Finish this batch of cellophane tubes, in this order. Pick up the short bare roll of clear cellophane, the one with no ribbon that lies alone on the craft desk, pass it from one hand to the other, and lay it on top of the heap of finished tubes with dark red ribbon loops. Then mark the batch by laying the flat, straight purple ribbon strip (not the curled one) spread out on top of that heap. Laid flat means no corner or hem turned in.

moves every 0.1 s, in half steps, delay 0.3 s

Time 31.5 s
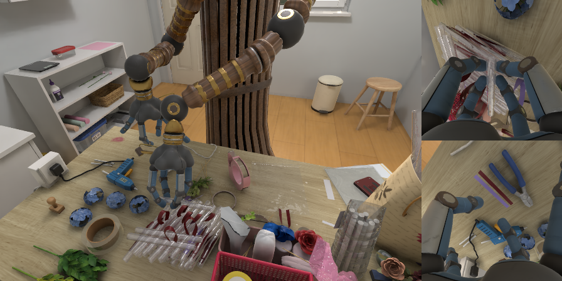C538 R440637423500600500474500404046t500465679i641500662m500531678r360500663e454573527 L465646354490587451443535574026t500522679i523500679m500476679r478500678e558543432

Ri495500504r507500505 Lt500503500i502501500m500497500r497499500
Rt500499501i505500496m500505502r496500496 Lt500505500i505501500m500495500r494499500
Lt500508500i507500500m499494500r492500501
Rt500498502i507500494 Lt500506500m499496500
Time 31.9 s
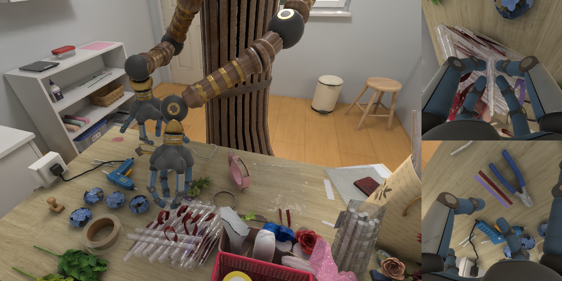C538 R440637423500600500474500404035t500470677i639500663m500525676r360500662e454573527 L465646354490587451443535574030t500524679i525499679m501474679r477501678e558543432

Ri504500496 Li503500500
hold
hold
Ri504500496
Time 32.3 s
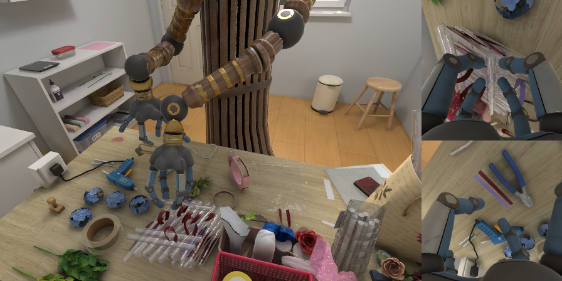C538 R440637423500600500474500404043t500468679i644500660m500531679r355500658e454573527 L465646354490587451443535574043t500531679i532500679m500469679r469500679e558543432

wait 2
L501488504
L501474506
L504460507e520480481
L504452509
